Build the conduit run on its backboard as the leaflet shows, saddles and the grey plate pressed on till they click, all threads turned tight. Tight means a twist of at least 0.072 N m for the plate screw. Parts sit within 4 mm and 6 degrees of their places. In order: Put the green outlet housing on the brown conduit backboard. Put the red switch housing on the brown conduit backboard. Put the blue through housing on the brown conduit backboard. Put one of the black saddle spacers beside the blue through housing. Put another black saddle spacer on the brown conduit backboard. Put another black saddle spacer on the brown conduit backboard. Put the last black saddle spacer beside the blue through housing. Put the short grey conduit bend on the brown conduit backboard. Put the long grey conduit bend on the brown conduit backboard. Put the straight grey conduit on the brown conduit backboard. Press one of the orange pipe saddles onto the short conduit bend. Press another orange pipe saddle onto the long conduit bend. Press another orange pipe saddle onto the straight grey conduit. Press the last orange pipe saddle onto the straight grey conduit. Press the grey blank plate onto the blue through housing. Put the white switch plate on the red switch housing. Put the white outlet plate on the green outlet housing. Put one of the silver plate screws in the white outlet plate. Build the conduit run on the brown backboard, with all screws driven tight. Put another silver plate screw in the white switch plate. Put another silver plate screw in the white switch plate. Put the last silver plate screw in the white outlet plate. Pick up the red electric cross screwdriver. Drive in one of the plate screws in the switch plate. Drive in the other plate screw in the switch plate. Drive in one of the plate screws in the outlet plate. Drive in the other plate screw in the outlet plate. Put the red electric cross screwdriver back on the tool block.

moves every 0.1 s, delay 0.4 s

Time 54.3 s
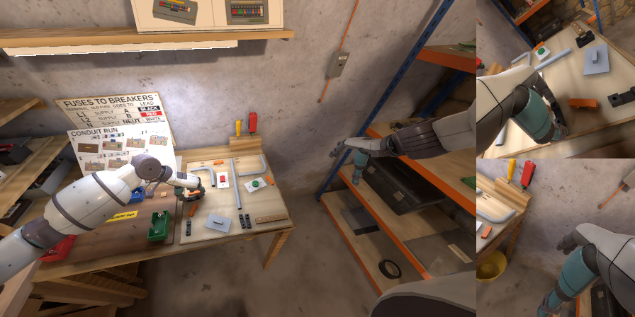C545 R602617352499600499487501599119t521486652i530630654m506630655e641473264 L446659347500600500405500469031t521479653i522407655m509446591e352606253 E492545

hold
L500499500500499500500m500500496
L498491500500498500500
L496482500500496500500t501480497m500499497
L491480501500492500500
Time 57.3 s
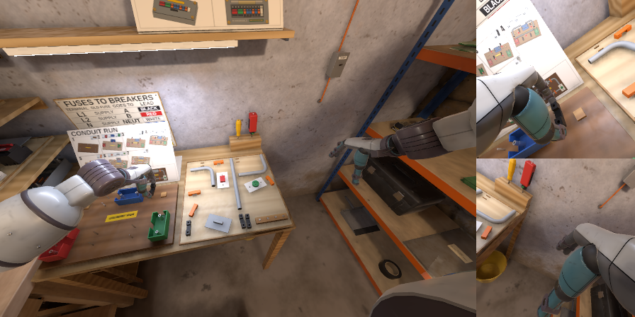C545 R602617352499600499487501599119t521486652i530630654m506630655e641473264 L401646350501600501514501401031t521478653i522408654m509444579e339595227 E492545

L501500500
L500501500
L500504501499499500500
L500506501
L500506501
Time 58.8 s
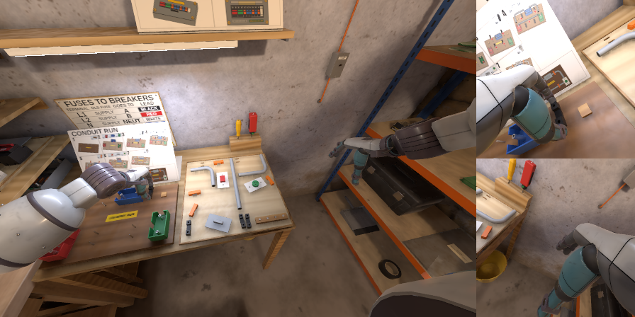C545 R602618353499600499487501599119t521486652i530630654m506630655e641473265 L397652351500600500519500402031t522478653i522408654m509444579e340596227 E492545

L500505500
L501506500
L500505500
hold
hold
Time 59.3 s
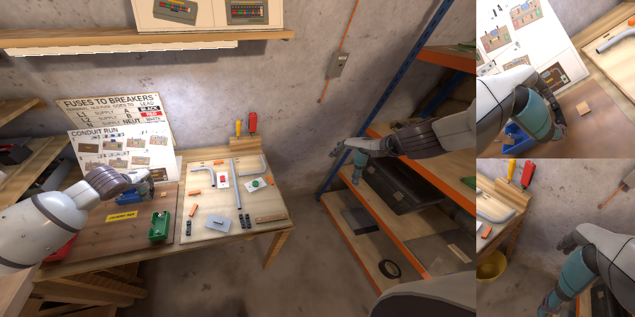C545 R602617353499600499487501599119t521486652i530630654m506630655e641473264 L397655351500600500520500402031t522478653i522408654m509444579e340597227 E492545

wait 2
Lt502484498i502515498
Lt501494499i501506499
Lt500501500i500499500
hold
Lt500501500
Li500499500
Lt500502500i500498500
Lt500506500i500493500m500501503
Lt500506500m500500507
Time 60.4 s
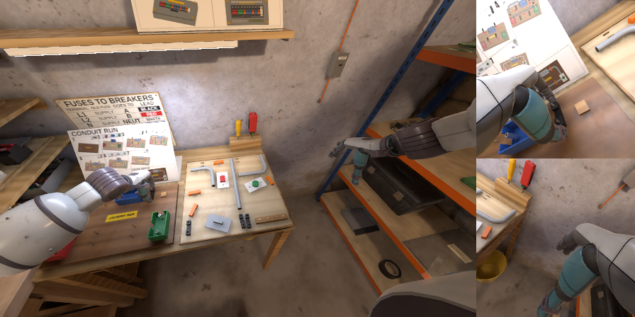C545 R602617353499600499487501599119t521486652i530630654m506630655e641473264 L397656351500600500519500402035t521481653i522406654m509444579e341598227 E492545

Lt500504500i499496500m500500507
Lt500501500m500500508
Lm500500507
L500498500t500499500m500501506
L501490500
L502480499
L514475496
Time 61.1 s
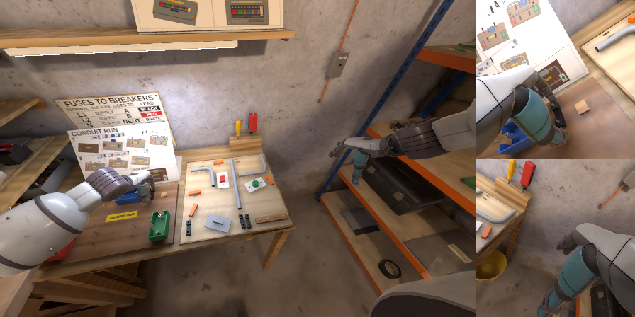C545 R602617353499600499487501599119t521486652i530630654m506630655e641473264 L397656351500600500519500402043t521486653i521399654m509445587e341598227 E492545

L529477492
L545484489
L552490486500501500500
L555496485
L555498485e520526521
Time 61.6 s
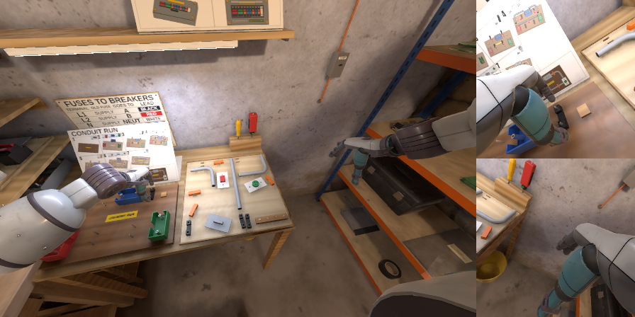C545 R602617353499600499487501599119t521486652i530630654m506630655e641473264 L399650350500600500520500402042t521485653i521399654m509446593e340597228 E492545

L555499485500501500500
L555500485
L555501485499501500500
L556500485
L556499485500501500500e535528527
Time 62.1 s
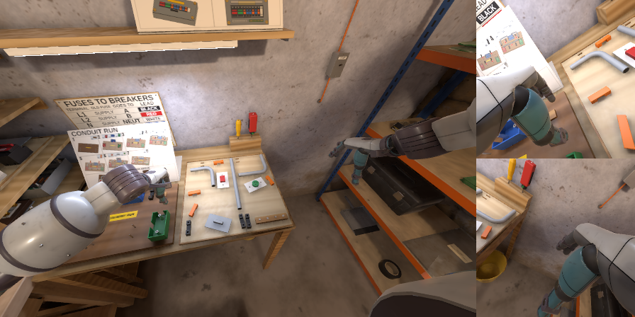C545 R602617353500600499487501599119t521486652i530630654m506630655e641473264 L424645343500600500519500402042t521485653i521399654m509446593e348607235 E492545

L555500485
L554500485
L555500485499501501500
L555500485e545523526
L555501485500501500500e546520524
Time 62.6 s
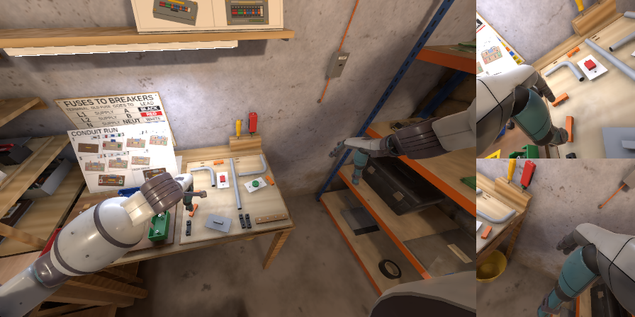C545 R602617353500600499487501599119t521486652i530630654m506630655e641473264 L452645335500600501518501402042t521485653i521399654m509446593e363623247 E492545

L555501485500501500500e547519522
L555502484e550519520
L553501485500501500500e550516518
L551503486e547514514
L540506489e537511509
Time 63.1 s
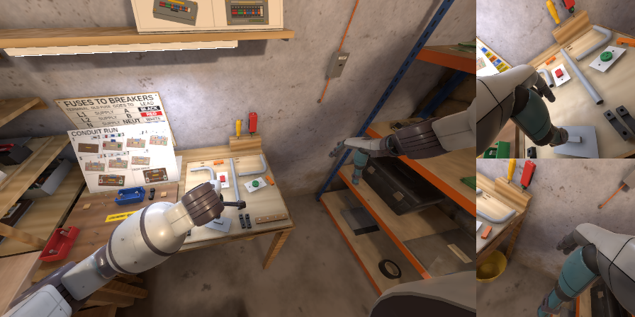C545 R602617353500600499487501599119t521486652i530630654m506630655e641473264 L479645328500600501516501401042t521485653i521399654m509446593e385635260 E492545

L527507492
L513506496
hold
L500500500
hold
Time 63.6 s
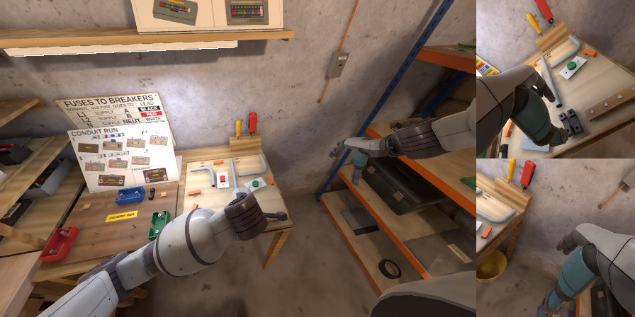C545 R602617353500600499487501599119t521486652i530630654m506630655e641473265 L505647321500600501515501401042t521485653i521399654m509446593e409643267 E492545

hold
L500507500
L500515500
L499522499
L499522500
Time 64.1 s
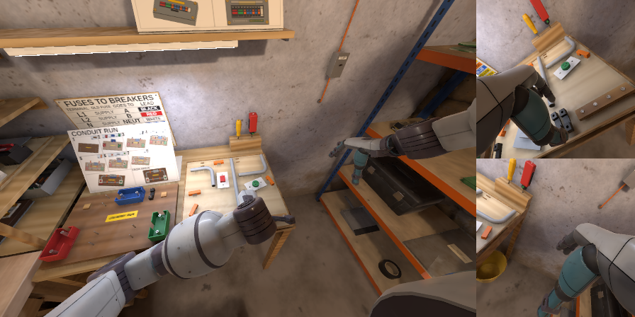C545 R602617353500600499487501599119t521486652i530630654m506630655e641473264 L508648320500600501515501401042t521485653i521399654m509446593e412644267 E492545

L500520500e493501492
L501515500e494500495
L500509500e496500497
hold
hold
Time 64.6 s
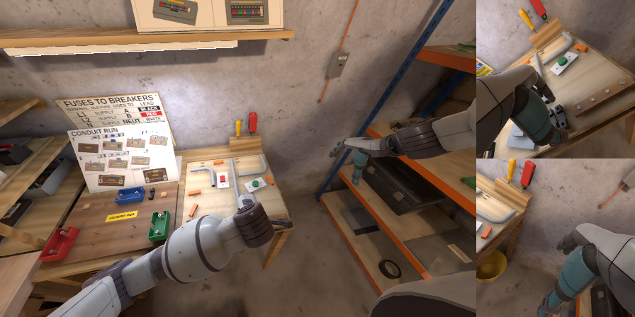C545 R602617353499600499487501599119t521486652i530630654m506630655e641473264 L508656320500600500515500401042t521485653i521399654m509446593e410646263 E492545

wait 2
Lt500497500i500504500
Lt500493500i500507500
Lt500490500i501510500
Lt500489500i501511500
Lt500501500i501505500
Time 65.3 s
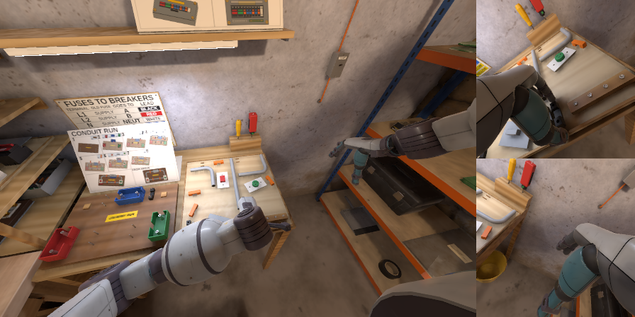C545 R602617353499600499487501599119t521486652i530630654m506630655e641473264 L508660320500600500515500401042t521485653i521399654m509446593e409646262 E492545

Lt500497499
Lt501489498i501509498m500500497
Lt502481497i502515497m500501496
Lt502479497i502516497
Lt501478497i502517497m500500496
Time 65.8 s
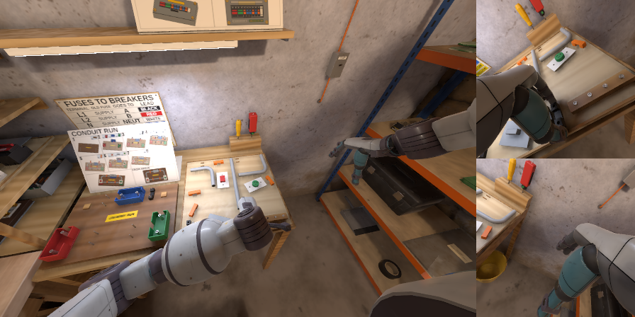C545 R602617353499600499487501599119t521486652i530630654m506630655e641473265 L508660319500600500515500401033t521481654i522408655m509446593e408646262 E492545

Lm500500496
Lm500500496
Lm500500496
L500499501
L500489501i502516497m500500496
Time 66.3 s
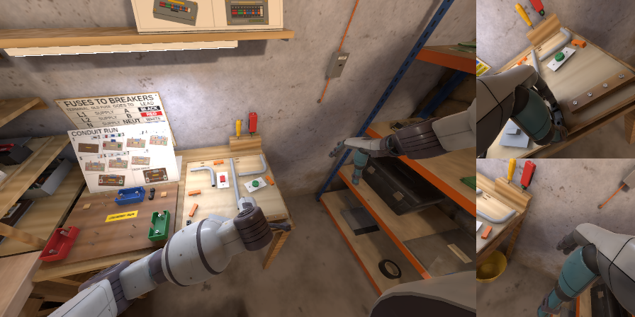C545 R602617353499600499487501599119t521486652i530630654m506630655e641473265 L508660319500600500515500401032t521481653i522410654m509447588e408646262 E492545

L498478502
L490468504t502479497m500499497
L479466505e489490512
L464472509e473486506
L451481512m500498499e459484496
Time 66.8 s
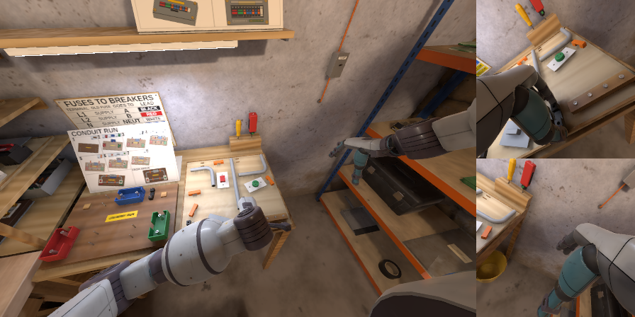C545 R602617353499600499487501599119t521486652i530630654m506630655e641473264 L508658319500600500515500401031t521481653i522410654m509446582e409646263 E492545

L443490513e450483486
L441495513e447481480
L441498512500499500500e447479475
L441499511e447476472
L441500508500499500500e448473469
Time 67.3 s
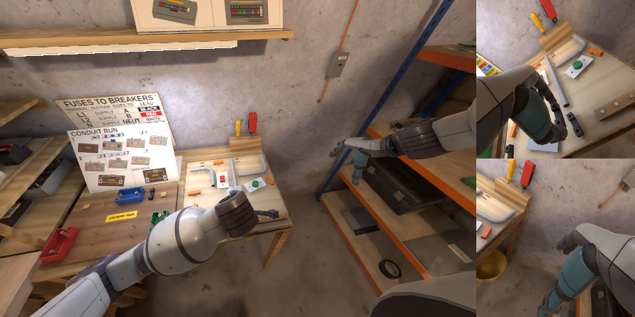C545 R602617353499600499487501599119t521486652i530630654m506630655e641473264 L495644323500600501515501401032t521480653i522410655m509445579e400640265 E492545

L441501507e449471466
L440500505e451467464
L440500502500499500500e453464462
L440500499e454460459
L440499497e456455457
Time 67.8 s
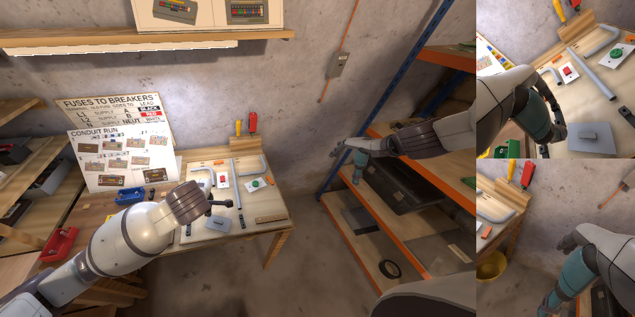C545 R602617352499600499487501599119t521486652i530630654m506630655e641473264 L465643328500600500516500401032t521480653i522410655m509444579e373629253 E492545

L441500493e458450456
L441501490500499500500e461445455
L441501487e464438455
L442500485e467429457
L444500482
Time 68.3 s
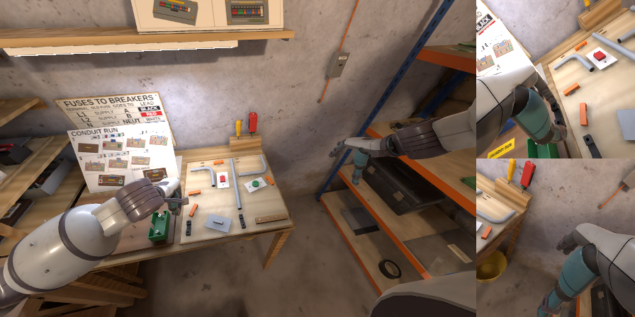C545 R602617353499600499487501599119t521486652i530630654m506630655e641473264 L435643330500600500517500401032t521480653i522410655m509444578e349610234 E492545

L446500480
L448500479500499500500
L450500478
L449500477
L448501474e504410490
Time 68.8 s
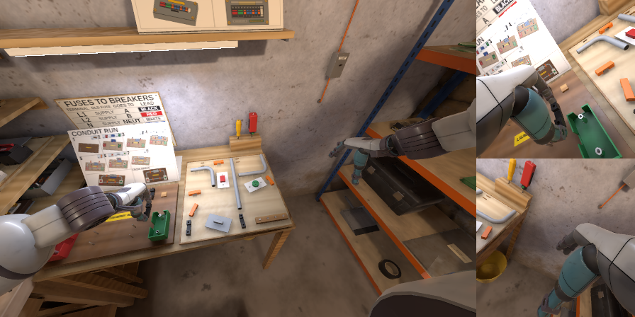C545 R602617353499600499487501599119t521486652i530630654m506630655e641474264 L406643323500600500517500402032t521480653i522410655m509444579e332578212 E492545

L448503472500499499500e509425490
L449505472e510443487
L459508477e508466491
L472512484
L486511492
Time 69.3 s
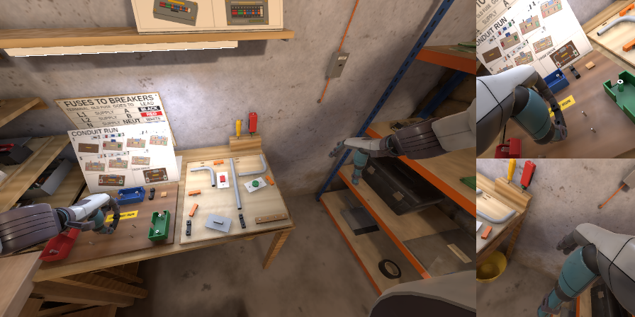C545 R602617353499600499487501599119t521486652i530630654m506630655e641473264 L380643312499600500518501402032t522480653i522410655m509444578e327532203 E492545

L494505498
hold
hold
hold
hold
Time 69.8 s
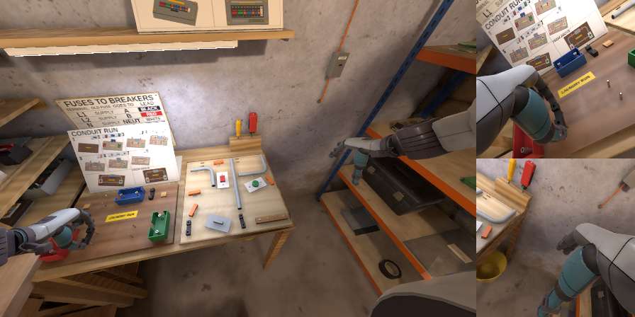C545 R602617353499600499487501599119t521486652i530630654m506630655e641473264 L362647302500600501519501402032t521480653i522410655m509444579e331516199 E492545

L500501502
L500502503499499500500
L500503504
L500503503500499500500
L499504501
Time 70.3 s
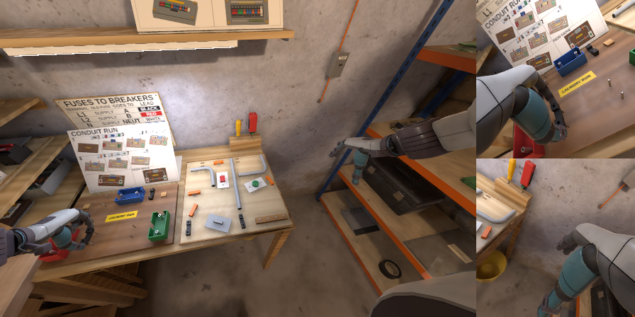C545 R602617353499600499487501599119t521486652i530630654m506630655e641473264 L362647302500600501519500402032t522480653i522410655m509444579e330516199 E492545

L499505500
L500506500
L500506500
L500506500
L500507500
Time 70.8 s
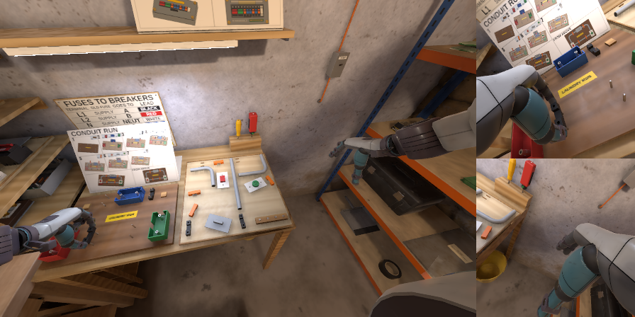C545 R602617352499600499487501599119t521486652i530630654m506630655e641473264 L362649303500600500520500402032t522480653i522410655m509444578e330518199 E492545

L500506500
L500506500
L500505500
L500506500
L500506501
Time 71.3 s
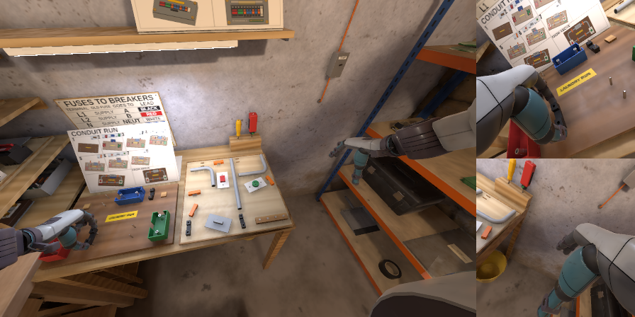C545 R602617353499600499487501599119t521486652i530630654m506630655e641473264 L362652303500600500520500402033t522480653i522410655m509444579e329522200 E492545

L500506501
L500506500
L500505500
hold
hold
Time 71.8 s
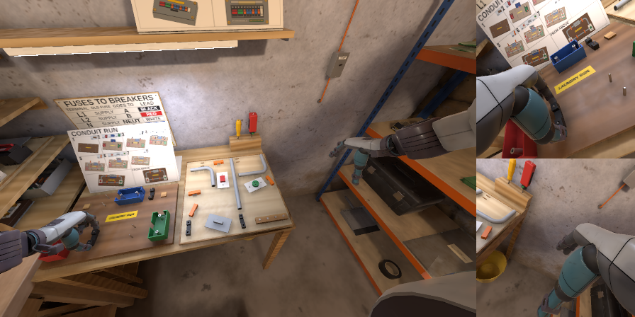C545 R602617353499600499487501599119t521486652i530630654m506630655e641473264 L362655303500600500520500402033t521480653i522410655m509444579e329524200 E492545

hold
Lt501487498i501512498
Lt500497500i500503500
Lt500501500i500499500
hold
Li500499500
Lt500501500i500499500
Lt500503500i499496500
Lt500506500i499491500m500501505
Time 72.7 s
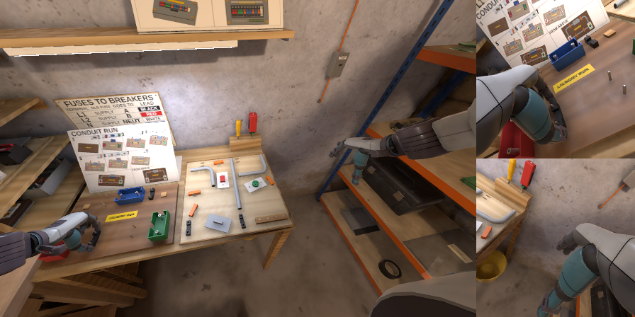C545 R602617353499600499487501599119t521486652i530630654m506630655e641473264 L362656303500600500520500402035t521482653i522408655m509444579e328526200 E492545

Lt500504500i500490500m500502509
Lt500501500i500491500m500502509
L500498500t500498500m500501508
L500490500i500498499m500500506
L500482500i500502500
L499479500t500499500i500504500
L500483500
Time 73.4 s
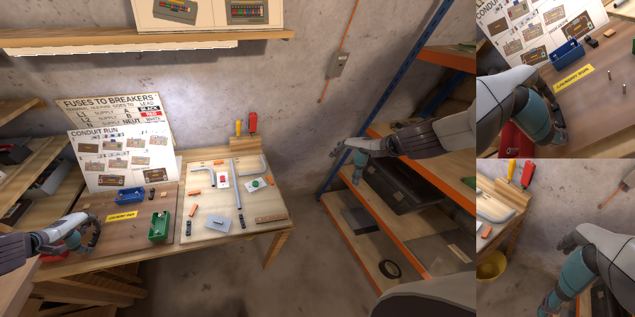C545 R602617353499600499487501599119t521486652i530630654m506630655e641473264 L362657303500600500520500402044t521487653i521398655m509446587e328526200 E492545

hold
hold
hold
L499500500
hold
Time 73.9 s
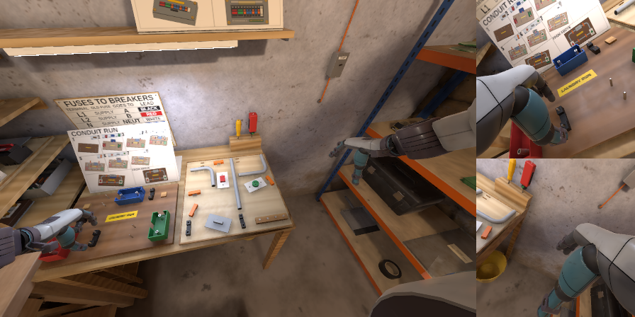C545 R602617353499600499487501599119t521486652i530630654m506630655e641473264 L362649303500600500520500402041t521485653i521399655m509446592e330519199 E492545

hold
L507491501500503500500t500498500i500502500
L514484503500506500500t500495500i500506500
L523483504500511500500t500492500i500509500
L530488505500516500500t500490500i501511500
